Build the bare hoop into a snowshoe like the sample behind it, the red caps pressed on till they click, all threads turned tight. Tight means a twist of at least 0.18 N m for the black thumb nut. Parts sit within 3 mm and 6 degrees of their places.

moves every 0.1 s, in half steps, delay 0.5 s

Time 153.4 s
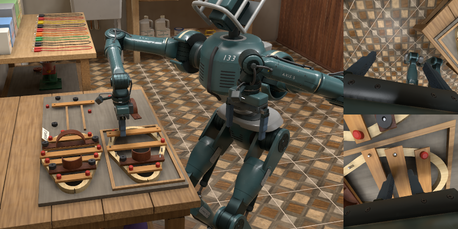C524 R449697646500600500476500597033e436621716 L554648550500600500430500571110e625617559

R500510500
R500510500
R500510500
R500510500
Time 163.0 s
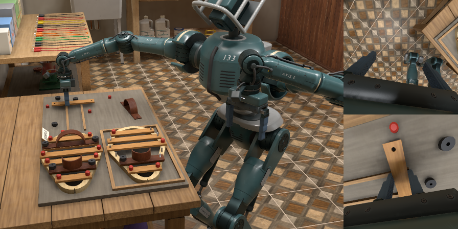C524 R373703742500600500475500597033e445630748 L554648550500600500430500571110e625617559

R578498392
R580502391
R580502388
R581504390e480486472 Le500502500
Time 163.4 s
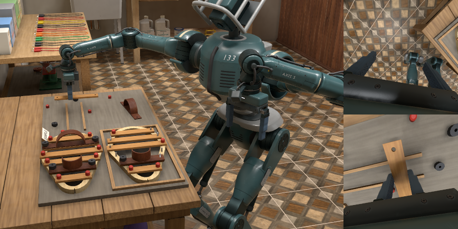C524 R383693726499600500475500597033e451629757 L554648550500600500430500571110e625617559

R581504390
R580500388
R580502391500502497500
R580502391
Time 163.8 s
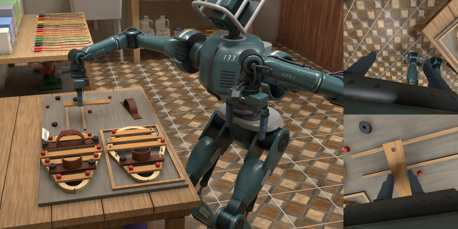C524 R400693703499600500475500597033e451629757 L554648550500600500430500571110e625617559

R580502391e466476417
R580502391e470474409
R580500391e474478402
R580500391499500499500e480486397
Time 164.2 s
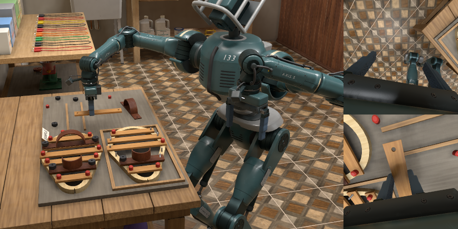C524 R416693679499600500476499597033e444625747 L554648550500600500430500571110e625617559

R581500393e488488390
R580502394e497490385
R578504395499500499500e505494386
R575508401e513500389
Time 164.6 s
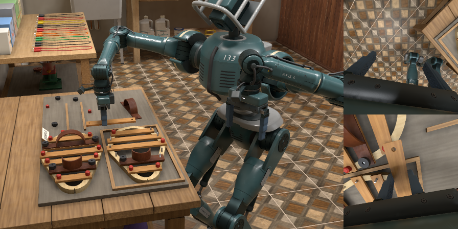C524 R433693656499600501476499597033e437620727 L554648550500600500430500571110e625617559

R563512414
R543520440
R523522469
R509516489
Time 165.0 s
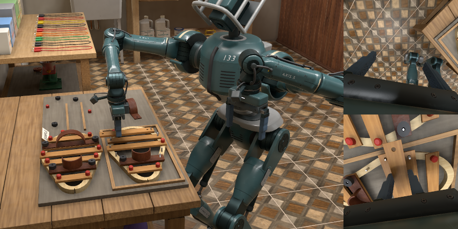C524 R450693632500600501476499597033e436618702 L554648550500600500430500571110e624617559

R500506497
hold
hold
hold
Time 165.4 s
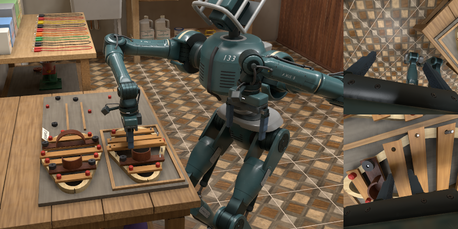C524 R459697619500600501476499597033e439620686 L554648550500600500430500571110e624617559

R500504500
R501508499500498500500
R501510499
R500510500
R500510500
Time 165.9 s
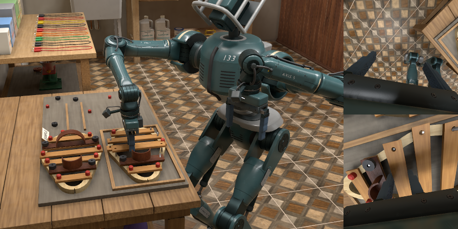C524 R459698618500600500476500597033e439621686 L554648550500600500430500571110e625617559

R500510500
R500510500
R500510500
R500510500
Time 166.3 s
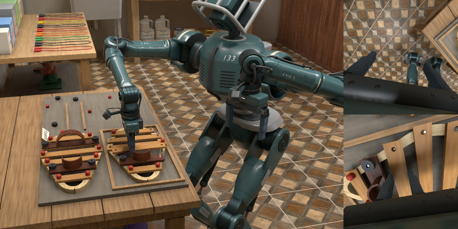C524 R459700618500600500475500597033e439622685 L554648550500600500430500571110e625617559

R500510500
R500510500
R500510500
hold
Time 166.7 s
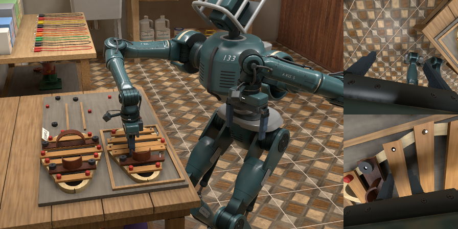C524 R459702618500600500475500597033e439623685 L554648550500600500430500571110e625617559

hold
R500502500499500499512
hold
hold
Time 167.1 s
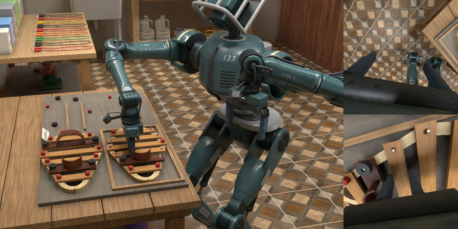C524 R459704618500600500475500597033e439624685 L554648550500600500430500571110e625617559

hold
R500496500
R501482501
R501464504500498500500
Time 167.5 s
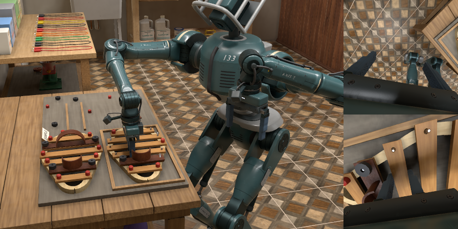C524 R459705618500600500475500597042e439624685 L554648550500600500430500571110e625617559

R497442521500486500500
R493430546500472500505
R493440582501458501500
R490462611501450501500e487476608
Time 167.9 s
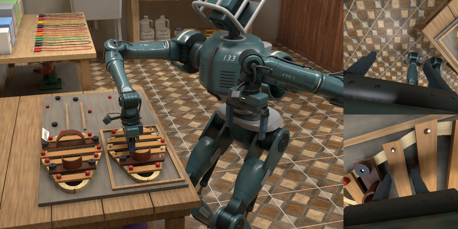C524 R459703618500600500475500597045e439624685 L554648550500600500430500571110e625617559

R489482625500442500500
R489494628500436500500
R488500631501432501500
R488502631501432501500
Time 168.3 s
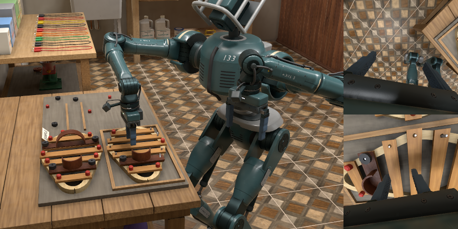C524 R459690628500600500457500590050e437617697 L554648550500600500430500571110e625617559

R487502632503430500500
R488502634504428502500
R488500631503430500500
R488502634503434500500
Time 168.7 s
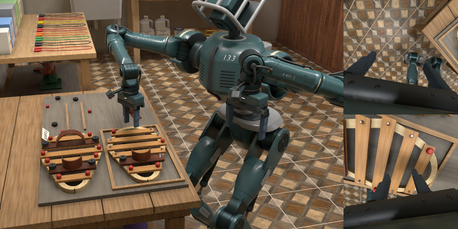C524 R457688655500600499421500562050e437618726 L554648550500600500430500571110e625617559

R488502634503438500500e629572623
R490502633503440500500e642572601
R492506623503448500500e638558573
R493510606503458500500e619526552
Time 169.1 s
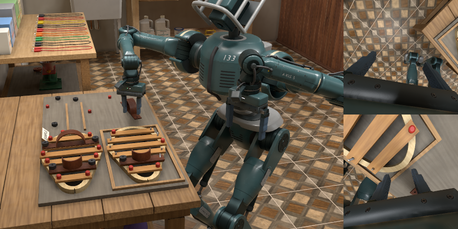C524 R456688683500600499401500514050e452629758 L554648550500600500430500571110e625617559

R493516576503474500500e582498532
R493518546503486500500
R497512521
hold
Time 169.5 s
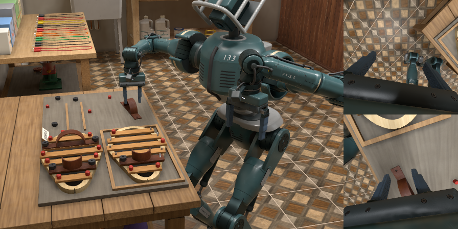C524 R454688710500600499404500471050e481643780 L554648550500600500430500571110e625617559

hold
hold
R500512500
R499524499
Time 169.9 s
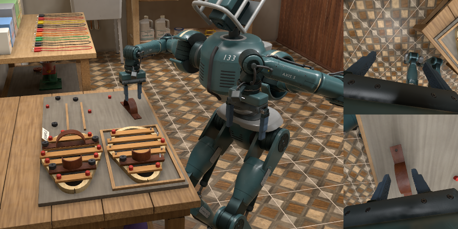C524 R454691721500600499409500458050e493643784 L554648550500600500430500571110e625617559

R500538500
R500550500
R500556500e496498498
R500554500e496504498
R500542500e495502497
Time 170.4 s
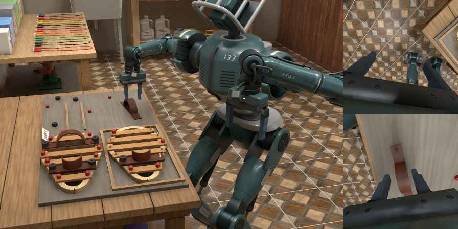C524 R454693721500600500409500459050e493642784 L554648550500600500430500571110e625617559

R499528501e496498498
R499514501e499502499
hold
hold
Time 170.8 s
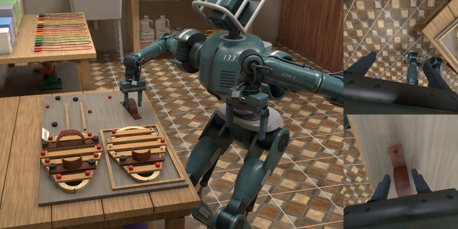C524 R454704721500600500409500459050e492642784 L554648550500600500430500571110e625617559

R500498500500500500479
hold
hold
hold
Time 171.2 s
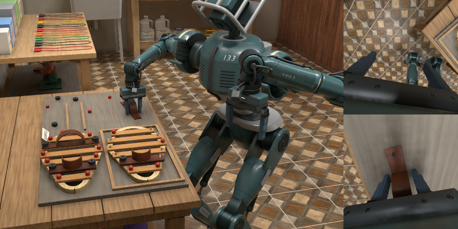C524 R454709721500600500409500459050e492642784 L554648550500600500430500571110e625617559

R500500500500500500493
hold
hold
hold
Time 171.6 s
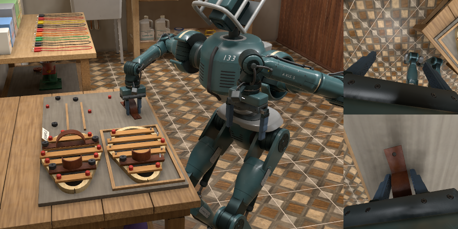C524 R454709721500600500409500459035e492642784 L554648550500600500430500571110e625617559

R500484500
R500464497500496500500
R502438485500484500500
R502424466500470500500e467496490
R504436427500452500500e418490471
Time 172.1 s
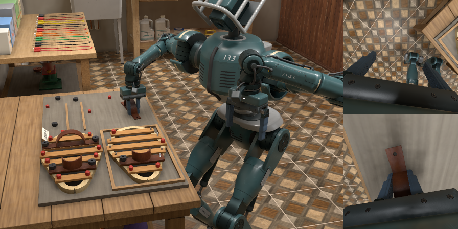C524 R454709721500600500409500459031e492642784 L554648550500600500430500571110e625617559

R506464393500440500500e374476446
R514484375500432500500e354462418
R524496374500430500500
R535500375499428499500
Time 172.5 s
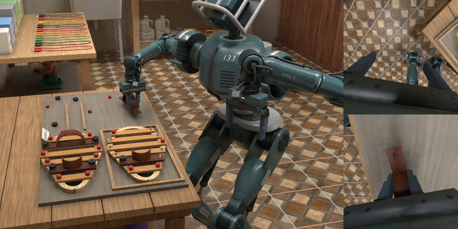C524 R454697717500600500414500448031e489641783 L554648550500600500430500571110e625617559

R542502376499428499500
R545502376499428499500
R548504379499432499500e431460342
R546506392497444497500e457468356
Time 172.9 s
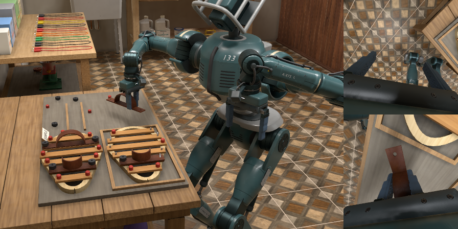C524 R456692693499600501449500414031e460633767 L554648550500600500430500571110e625617559

R539508406496456498500
R526514433497472500500
R515520460499484499500
R507514483499494499500
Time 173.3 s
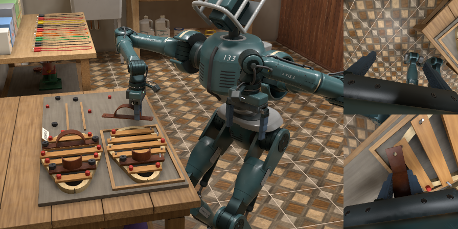C524 R465692667500600501499501400031e439623735 L554648550500600500430500571110e624617559

R502504496
hold
hold
R499502499
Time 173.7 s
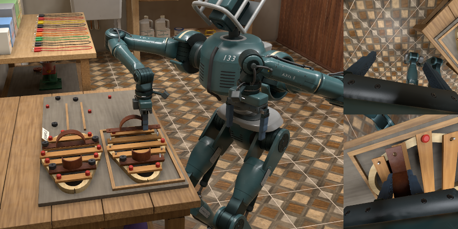C524 R471695652500600500523500403031e436621715 L554648550500600500430500571110e624617559

R499506499
R499508499
R500510500
R500510500
R500510500
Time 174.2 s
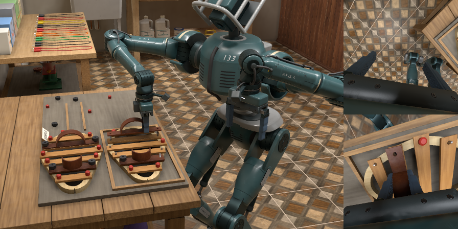C524 R471696652500600500523500403031e436621714 L554648550500600500430500571110e624617559

R500510500
R500512500
R500512500
R500510500
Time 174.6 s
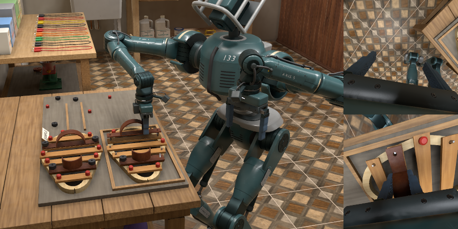C524 R471698652500600500523500403031e435622714 L554648550500600500430500571110e625617559

R500510500
R500510500
R500508500
hold
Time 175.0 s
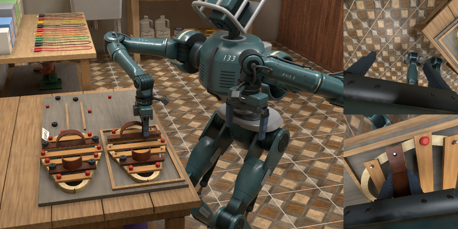C524 R471700651500600500523500403031e435624713 L554648550500600500430500571110e625617559

hold
hold
R500500500500500500514
hold
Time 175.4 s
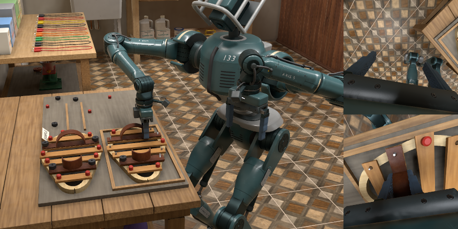C524 R471702651500600500523500403031e435625713 L554648550500600500430500571110e625617559

hold
hold
hold
hold
R500492500
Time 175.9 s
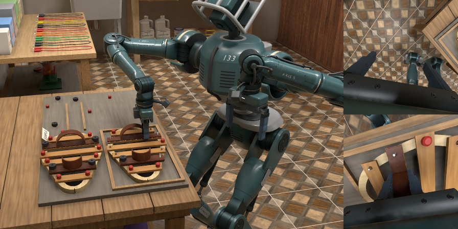C524 R471702651500600500523500403040e435625712 L554648550500600500430500571110e625617559

R500476500
R500452500
R500426503
R487424528500504500487e509466549
R466446570500510500500e517484603
R452474602500518500500
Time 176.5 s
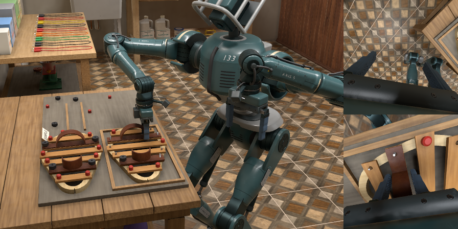C524 R471701651500600500523500403045e435624713 L554648550500600500430500571110e624617559

R447492615501522501500
R444498617503526500500
R445500616503528500500
R447500615501530501500
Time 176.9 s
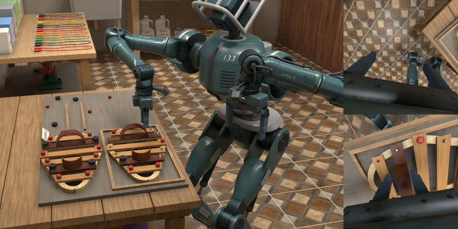C524 R469687656500600500521500402035e437618726 L554648550500600500430500571110e625617559

R447500617501530501500
R445500619503532500500e603560582
R445502619503534500500e598554562
R447502615501534501500e591536548
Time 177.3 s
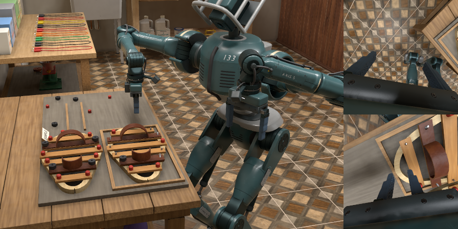C524 R458685680500600499504499400032e451628758 L554648550500600500430500571110e625617559

R447500617501532501500e580506538
R447500617503532500500e565484531
R447500617503532500500
R444500617501532501500
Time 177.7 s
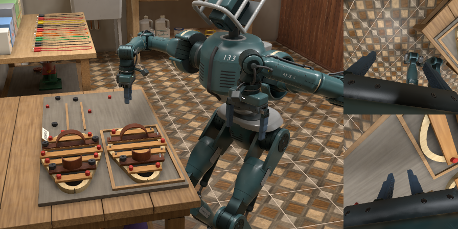C524 R448685704501600499481499402032e474640776 L554648550500600500430500571110e625617559

R445500616501530501500
R447506615503530500500e514502504
R448518613503528500500e507502502
R453536601501524501500e500500500
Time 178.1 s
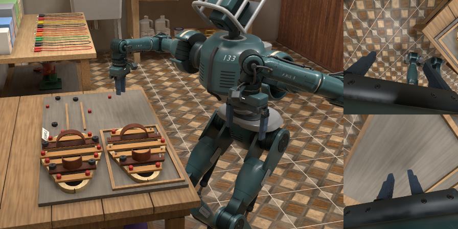C524 R437685729501600499458499409032e489640783 L554648550500600500430500571110e625617559

R463552579503520503500e496504498
R473558554503514503500e492508497
R486548526503508500500e492506497
R495532510503504500500
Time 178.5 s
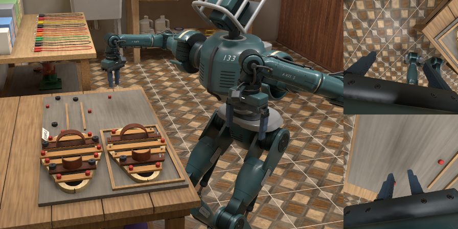C524 R426686754501600499439500421032e493640785 L554648550500600500430500571110e625617559

R499514501501502501500
hold
hold
R500510500500498500500
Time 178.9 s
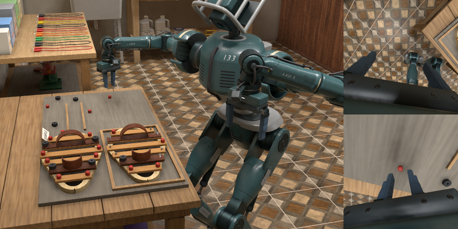C524 R420697769500600499429500429032e492641784 L554648550500600500430500571110e625617559

R500522500
R500534500
R500540500
R500536500e501510499
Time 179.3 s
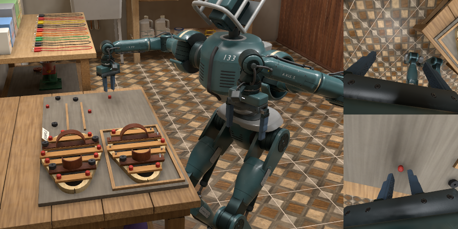C524 R419699769500600500428500430032e492641784 L554648550500600500430500571110e625617559

R500524500
R500512500
R500504500
hold
